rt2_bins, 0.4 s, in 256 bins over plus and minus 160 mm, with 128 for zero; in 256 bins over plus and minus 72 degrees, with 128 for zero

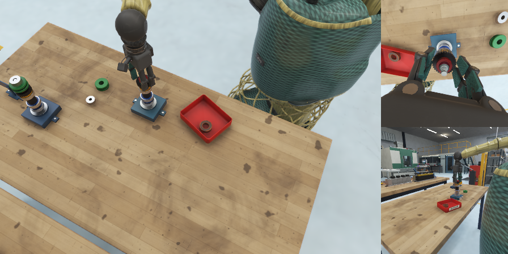R 702 0 186, 0 0 -100, 29 -96 0, 52. Camera 805 639 966, -20 -44 -87, -92 39 1

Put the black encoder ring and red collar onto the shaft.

0 128 128 119 128 128 128 159
